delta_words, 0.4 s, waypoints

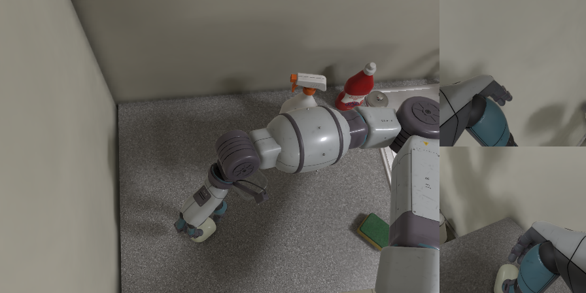R -1 1047 221, 11 99 -11, -86 4 -51, 39, tips 22 30 153, 30 86 155, 6 93 154. L -45 381 -381, 0 100 0, 98 0 -19, 119, tips 21 14 152, 30 -130 154, 6 -130 154. Camera 1151, 3 92 38, 100 -3 0

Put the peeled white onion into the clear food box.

R right 0 tipaway 0 close 13t500505500i500492500m500491501 L left 1
